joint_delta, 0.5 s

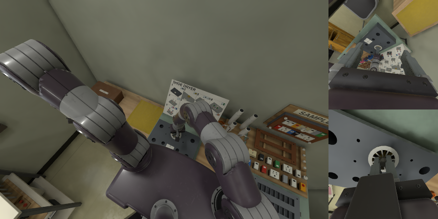R joints -46 69 23 71 0 16 14, 354 114 72, 1 1 -100, 53 -85 0, 16. L joints 85 18 22 114 22 50 -158, 144 436 353, 25 -37 -90, 82 57 -1, 94. Torso joints 886. Base. Camera 2 35 967, 47 24 -85, 45 -89 0

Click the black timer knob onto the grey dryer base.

R501486503512499500498526 L500501500500500500500500
